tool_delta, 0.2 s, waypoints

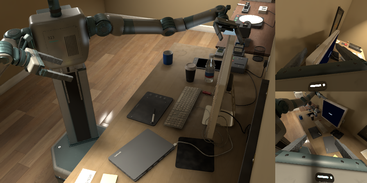R -354 640 1063, 67 60 44, 48 10 -87, 128. L 495 766 1509, 6 28 -96, -93 -33 -16, 128. Camera 1199, -3 59 81, 100 6 0

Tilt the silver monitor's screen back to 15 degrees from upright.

R478503516500500500500 L475491508
